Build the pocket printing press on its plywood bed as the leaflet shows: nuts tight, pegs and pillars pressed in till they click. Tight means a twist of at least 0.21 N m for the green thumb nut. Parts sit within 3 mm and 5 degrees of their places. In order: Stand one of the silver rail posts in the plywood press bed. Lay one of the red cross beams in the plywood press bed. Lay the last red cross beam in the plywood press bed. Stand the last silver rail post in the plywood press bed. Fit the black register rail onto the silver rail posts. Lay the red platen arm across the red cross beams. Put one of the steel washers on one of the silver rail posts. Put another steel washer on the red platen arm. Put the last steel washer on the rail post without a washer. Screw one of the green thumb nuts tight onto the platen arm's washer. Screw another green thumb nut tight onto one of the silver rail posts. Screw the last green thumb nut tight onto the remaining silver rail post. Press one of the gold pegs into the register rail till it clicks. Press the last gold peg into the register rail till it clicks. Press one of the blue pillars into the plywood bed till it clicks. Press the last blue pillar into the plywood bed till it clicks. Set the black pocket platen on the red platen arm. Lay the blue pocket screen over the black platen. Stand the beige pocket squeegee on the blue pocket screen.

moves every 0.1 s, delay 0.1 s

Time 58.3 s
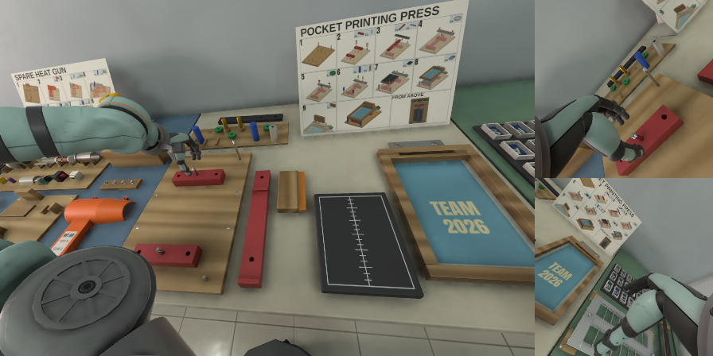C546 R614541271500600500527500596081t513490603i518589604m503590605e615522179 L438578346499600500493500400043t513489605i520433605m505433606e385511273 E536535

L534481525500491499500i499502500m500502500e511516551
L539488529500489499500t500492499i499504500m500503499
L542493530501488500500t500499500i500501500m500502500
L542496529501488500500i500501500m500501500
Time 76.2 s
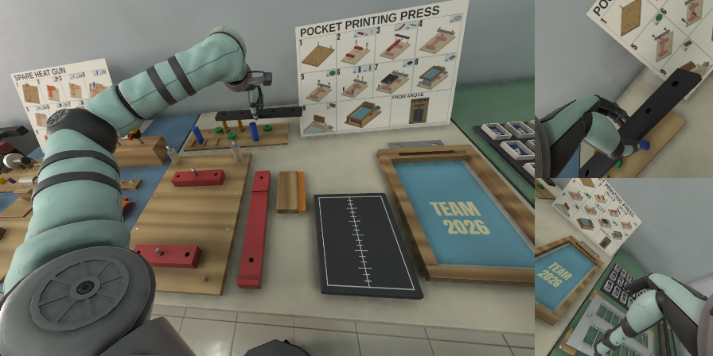C546 R614541271500600500527500596081t513490603i518589604m503590605e615522178 L481570381500600500485500401029t513482604i520440605m506440605e412538323 E536535

hold
hold
hold
hold
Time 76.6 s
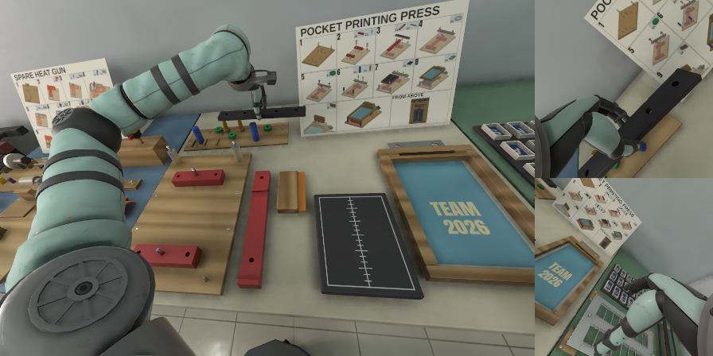C546 R614541271500600500527500596081t513490603i518589604m503590605e615522178 L483570380500600500485500401029t513482604i520440605m506440605e413538323 E536535

hold
L500498499
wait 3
B501500504
B503499516
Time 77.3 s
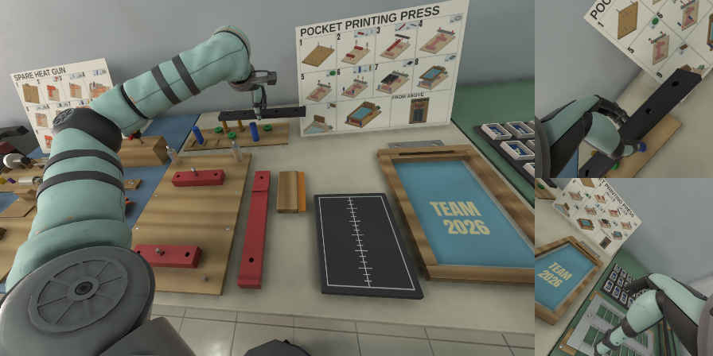C546 R614541271500600500527500596081t513490603i518589604m503590605e615522178 L484570380500600500485500401029t513482604i520440605m506440605e413539323 E536535

B505497533
B507496547
B508496558
B509495564
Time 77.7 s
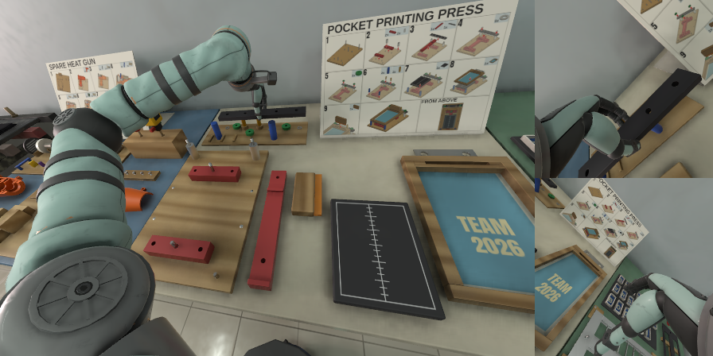C546 R614541271500600500527500596081t513490603i518589604m503590605e614522175 L484570380500600500485500401029t513482604i520440605m506440605e416539325 E536535

B509495565
B509496560
B508497550
B505497536
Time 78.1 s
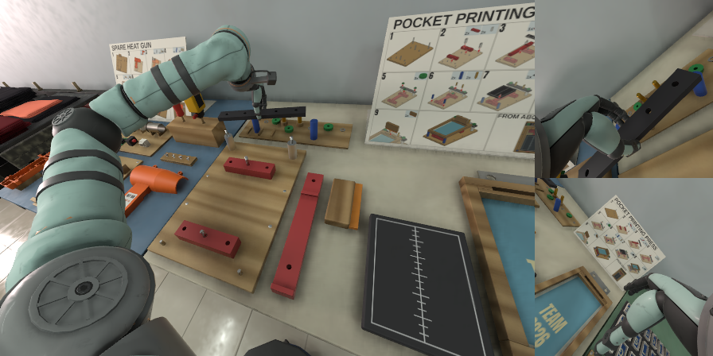C546 R614541271500600500527500596081t513490603i518589604m503590605e614522175 L484570380500600500485500401029t513482604i520440605m506440605e415539324 E536535

B502498519
hold
hold
hold
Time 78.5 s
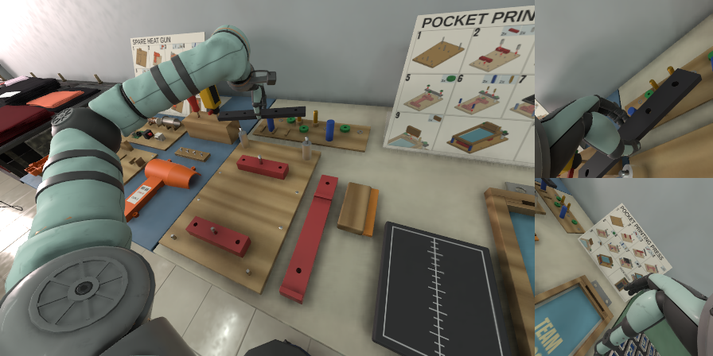C546 R614541271500600500527500596081t513490603i518589604m503590605e615522178 L483570380500600500485500401029t513482604i520440605m506440605e413538323 E536535

hold
hold
hold
hold
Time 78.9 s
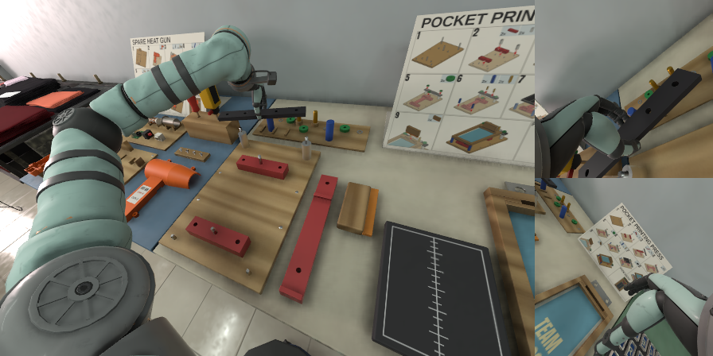C546 R614541271500600500527500596081t513490603i518589604m503590605e615522178 L484570380500600500485500401029t513482604i520440605m506440605e413539323 E536535

L502497494500503500500
L505498489500507500500
L507498484501510500500
L509498480501512499500
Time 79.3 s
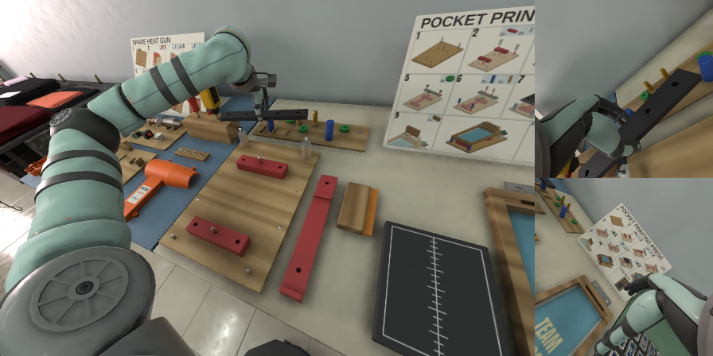C546 R614541271500600500527500596081t513490603i518589604m503590605e615522178 L485570377500600500478500403029t513482604i520440605m506440605e413538323 E536535

L509498478500513499500
L509499479500513500500
L507503484500510500500
L504506490500506499500
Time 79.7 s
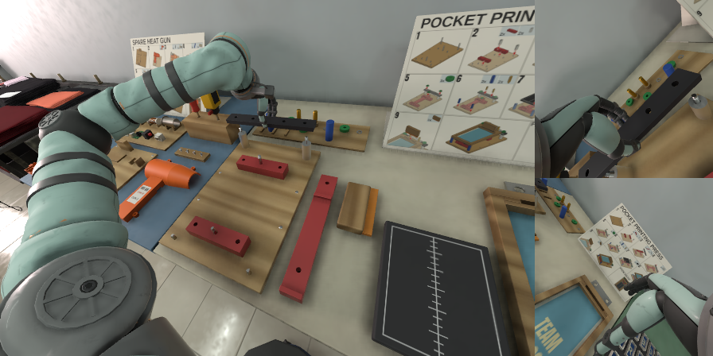C546 R614541271500600500527500596081t513490603i518589604m503590605e615522178 L489571370500600501461501408029t513482604i520440605m506440605e410538321 E536535

L501506495
L500503498t500482495i500508498m499508498
hold
hold
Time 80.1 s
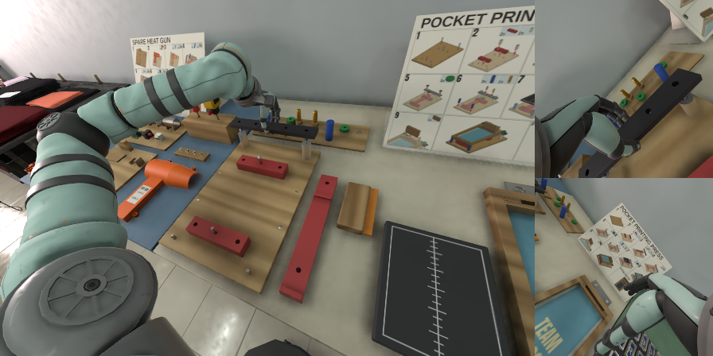C546 R614541271500600500527500596081t513490603i518589604m503590605e615522178 L490574367501600501457501410029t512481604i520440605m506440605e409538320 E536535

hold
hold
L499498499
hold
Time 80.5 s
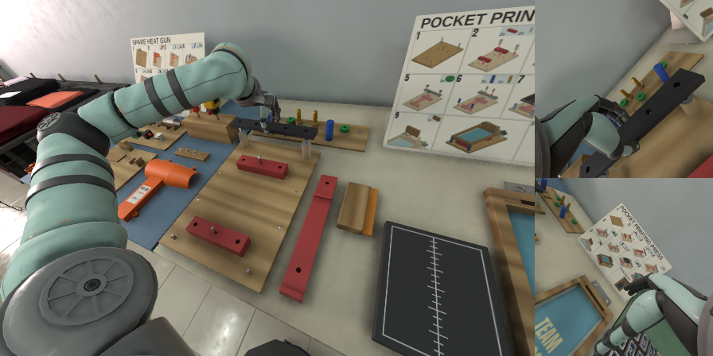C546 R614541271500600500527500596081t513490603i518589604m503590605e615522178 L490574367501600501457501410029t511481604i521440605m505439605e409538320 E536535

Lt503483495m499509497
hold
hold
hold
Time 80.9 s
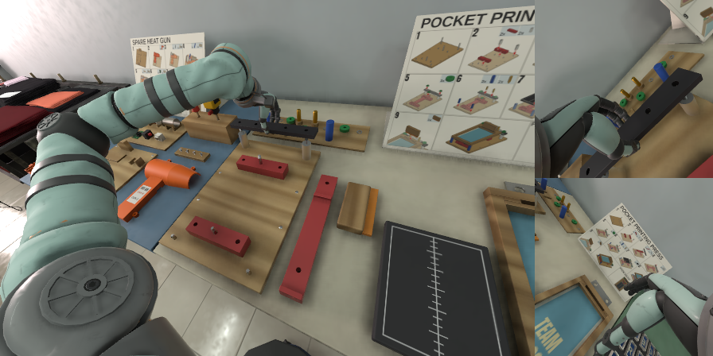C546 R614541271500600500527500596081t513490603i518589604m503590605e615522178 L490574367501600501457501410029t512481604i521440605m505440605e409538320 E536535

hold
L499497498
hold
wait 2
L500498497501500501500
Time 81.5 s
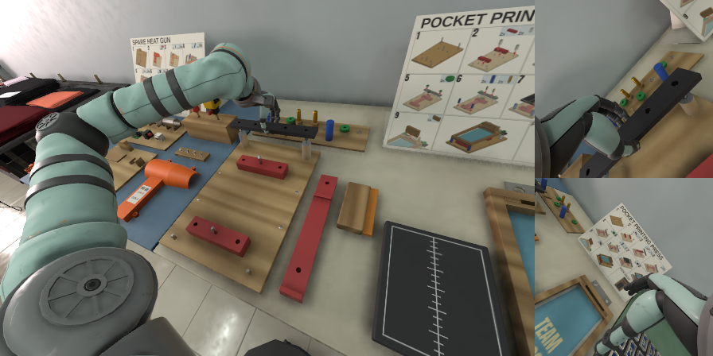C546 R614541271500600500527500596081t513490603i518589604m503590605e615522178 L490574367501600501457501410029t512481604i521440605m505440605e409538320 E536535

L499498496501499502500
L499498497501499502500
hold
hold
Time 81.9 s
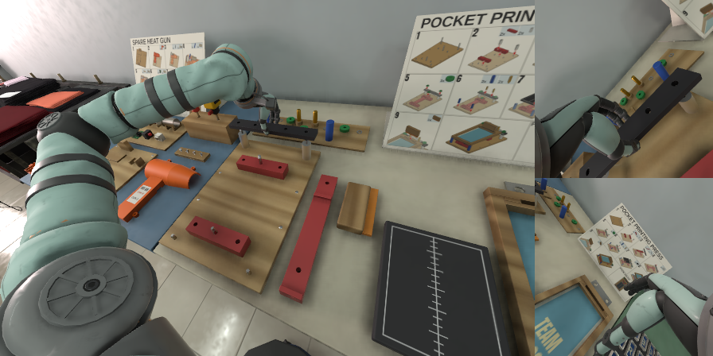C546 R614541271500600500527500596081t513490603i518589604m503590605e615522178 L490574366499600502458501409029t512481604i521440605m505440605e409538321 E536535

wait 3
L500498498
L500499498
L500500499
L499500499
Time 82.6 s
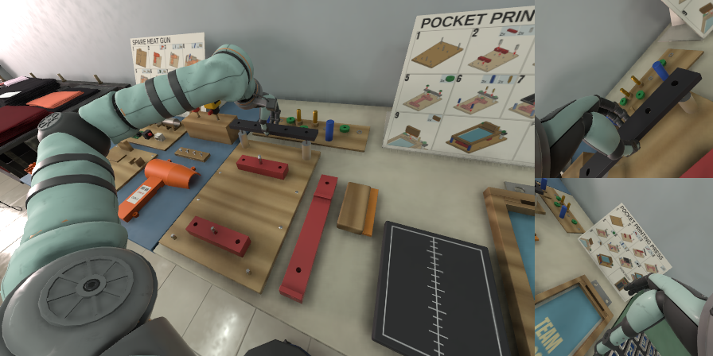C546 R614541271500600500527500596081t513490603i518589604m503590605e615522178 L490575366499600502458501409029t512481604i521440605m505440605e409538321 E536535

L499501499
L499501499
L500501499
hold
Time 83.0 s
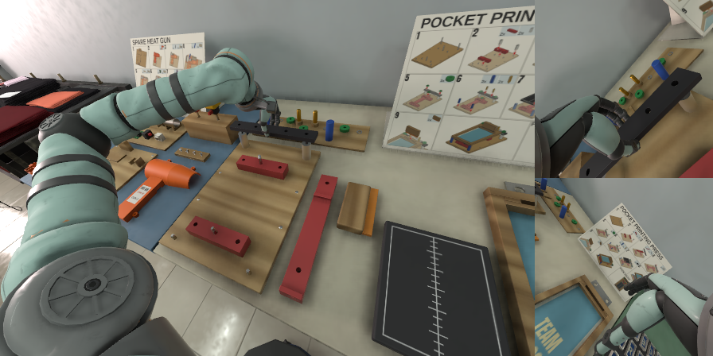C546 R614541271500600500527500596081t513490603i518589604m503590605e615522178 L490576366499600502458501409029t512481604i521440605m505440605e409539321 E536535

hold
L499498498
hold
hold
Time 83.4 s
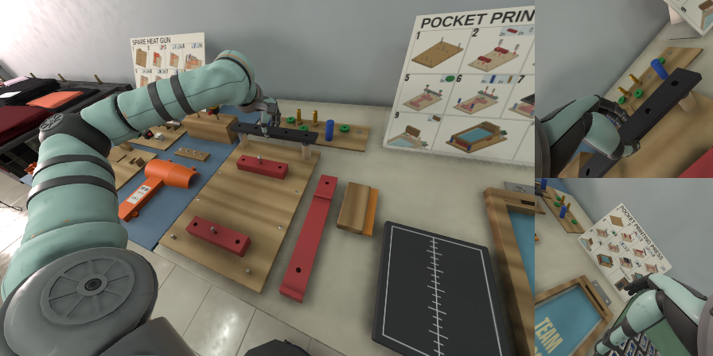C546 R614541271500600500527500596081t513490603i518589604m503590605e615522178 L490577366499600502458501409029t512481604i521440605m505440605e409539321 E536535

hold
L500498499500500499500
hold
L499499499
L499500499
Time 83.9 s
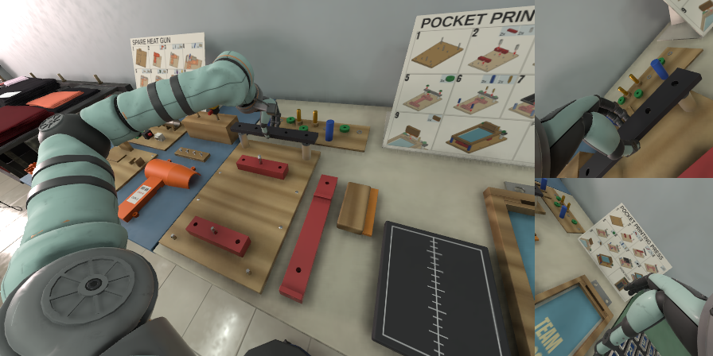C546 R614541271500600500527500596081t513490603i518589604m503590605e615522178 L490577366500600502458502409029t512481604i521440605m505440605e409539320 E536535

L500501499
L500501499
hold
hold
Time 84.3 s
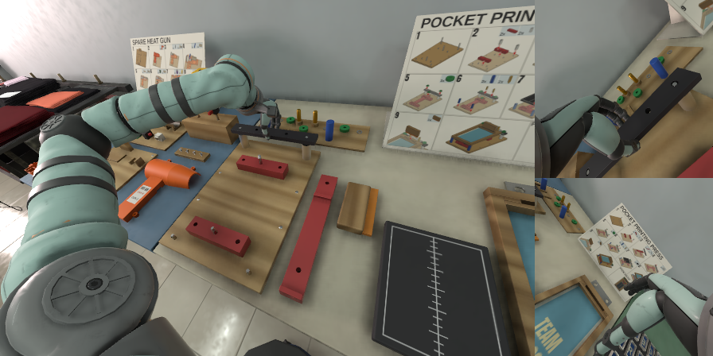C546 R614541271500600500527500596081t513490603i518589604m503590605e615522178 L490578366500600502458502409029t512481604i521440605m505440605e409540320 E536535

Lt502483496i498509498m500509497
hold
L499498498
L499502498
L499505499
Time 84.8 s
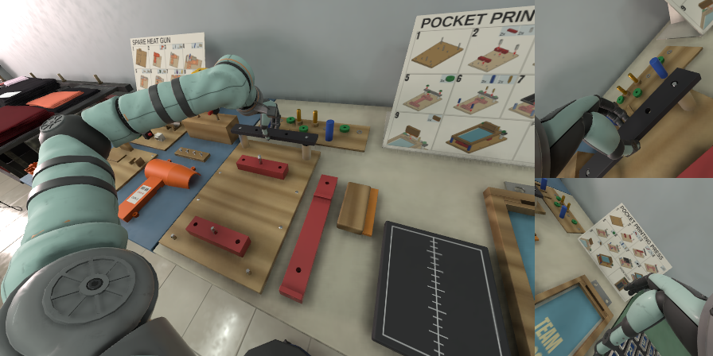C546 R614541271500600500527500596081t513490603i518589604m503590605e615522178 L490579366500600502457502409029t512481604i520440605m505440605e408540320 E536535

L500503499
hold
hold
hold
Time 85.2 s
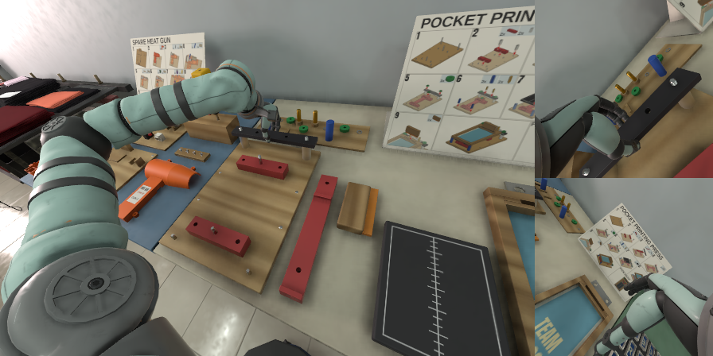C546 R614541271500600500527500596081t513490603i518589604m503590605e615522178 L490581366500600502457502410029t512481604i520440605m505440605e408540321 E536535

L499499499t501491498i500505499m500505499
Lt501500500i500500501m500501500
L499499498501500501500t500501500i500499500m500499500
Lt500501500i500499500m500498500
L500499499500500500500t500502500i500498500m500498500
Lt500503500i500497500m500498500
Lt500506500i500495500m500496500
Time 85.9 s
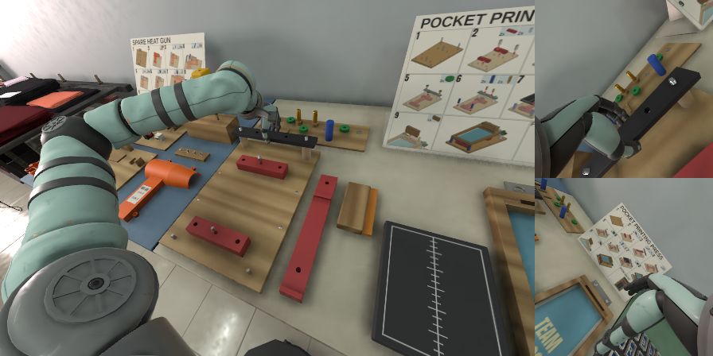C546 R614541271500600500527500596081t513490603i518589604m503590605e615522178 L490581366499600503457502410033t512483604i520438606m505437605e408540321 E536535

Lt500504500
hold
hold
L499492499
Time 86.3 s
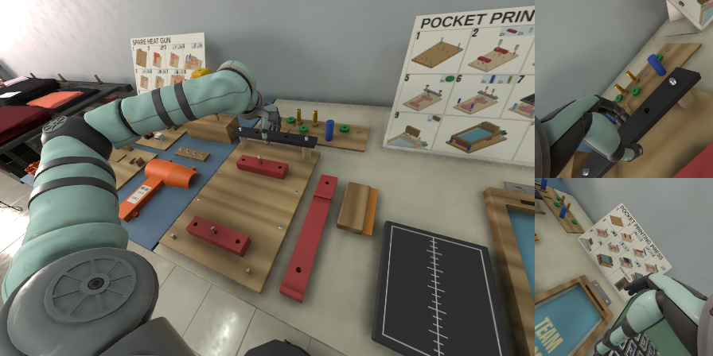C546 R614541271500600500527500596081t513490603i518589604m503590605e615522178 L490581366499600502457502410042t512488604i520433606m505433606e408540321 E536535

L499480499
L501476493500504500500t500503500i500497500m500497500
L504482483500511500500
L506490477500515500500
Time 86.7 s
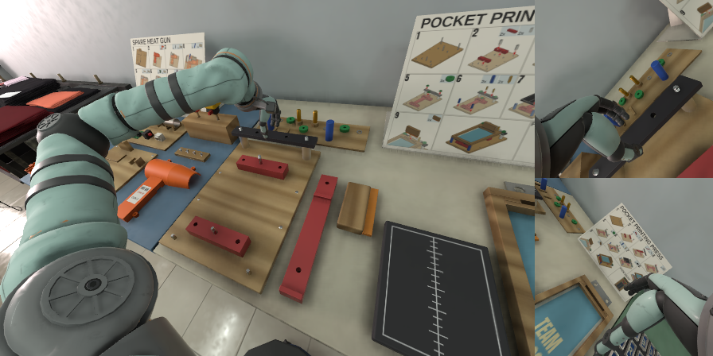C546 R614541271500600500527500596081t513490603i518589604m503590605e615522178 L490575365499600502455502411044t512489604i520432606m505433606e408538320 E536535

L507496475499517500500
L507499474499519500500
L507499473500519500500
L507499473499518500500
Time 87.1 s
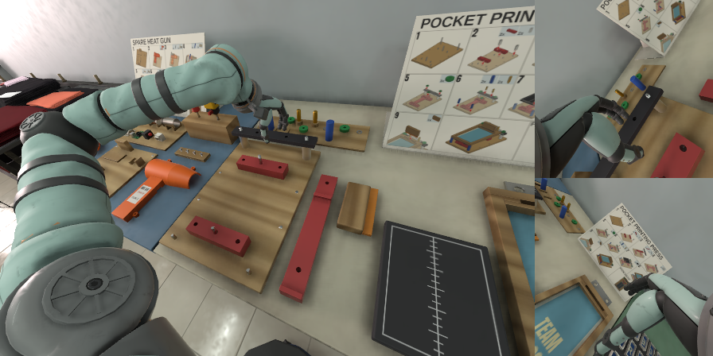C546 R614541271500600500527500596081t513490603i518589604m503590605e615522179 L493573356499600502437501422048t512491604i520430606m505430606e405536318 E536535

L507498473499518500500
L507499473499519500500
L508499473499519500500
L508499474499518500500
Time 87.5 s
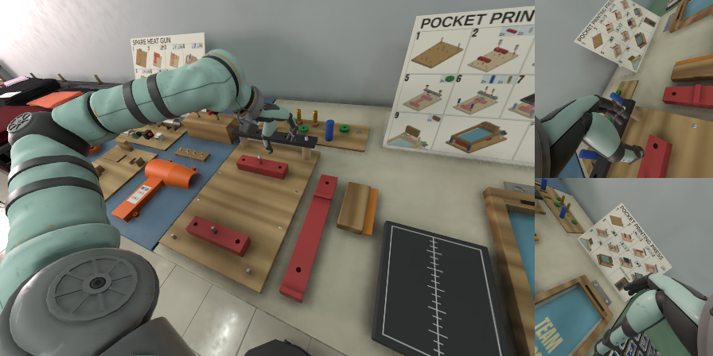C546 R614541271500600500527500596081t513490603i518589604m503590605e615522179 L496573345500600503418501443048t512491604i520430606m505430606e404535317 E536535

L507501474499518500500
L507502473499519500500
L507504473499519500500
L507505473499518500500
